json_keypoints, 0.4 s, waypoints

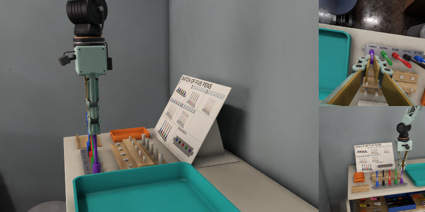R 467 -501 969, 0 0 -100, 100 1 0, 10. Camera -449 -431 1223, 94 -28 -21, -29 -96 -1
{"arm": {"points": [466.8, -501.0, 1089.1, 451.8, -501.0, 969.2, 481.4, -500.6, 969.1]}}

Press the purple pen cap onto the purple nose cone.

{"arm": {"points": [466.4, -500.7, 1079.9, 456.5, -500.9, 959.9, 476.5, -500.6, 959.9]}}
